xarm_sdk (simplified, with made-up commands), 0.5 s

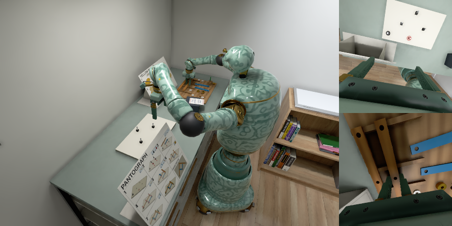R 574 -488 32, 0 0 -100, -100 -1 0, 21. L 417 343 345, 0 0 -100, 0 -100 0, 110. Base. Camera 45 1003 937, 34 -70 -63, -90 -44 1
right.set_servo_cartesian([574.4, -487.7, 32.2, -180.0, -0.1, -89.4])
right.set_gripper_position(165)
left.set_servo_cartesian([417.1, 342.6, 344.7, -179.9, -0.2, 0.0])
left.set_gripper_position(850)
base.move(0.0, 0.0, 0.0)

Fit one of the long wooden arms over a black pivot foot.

right.set_servo_cartesian([559.5, -434.1, 109.9, -180.3, 0.0, -86.0])
right.set_gripper_position(0)
left.set_servo_cartesian([417.1, 342.8, 344.7, -180.0, -0.2, 0.0])
